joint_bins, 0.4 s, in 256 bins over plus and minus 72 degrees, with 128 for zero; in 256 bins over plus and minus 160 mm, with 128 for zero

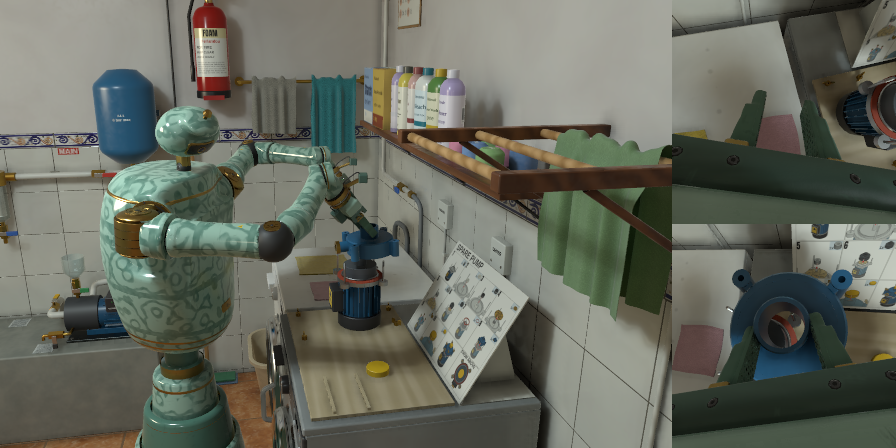R joints 92 -1 -71 87 85 -96 -105, 519 146 324, 51 40 -76, 62 -78 0, 51. L joints 54 103 -43 123 103 -65 -137, 433 457 298, 61 -2 -79, -5 -100 -1, 37. Torso joints 374. Base. Camera 767 -1378 797, -21 94 -28, 98 21 0

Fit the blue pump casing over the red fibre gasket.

128 115 123 124 123 127 139 96 128 128 128 128 128 128 128 85 128 128 128 128
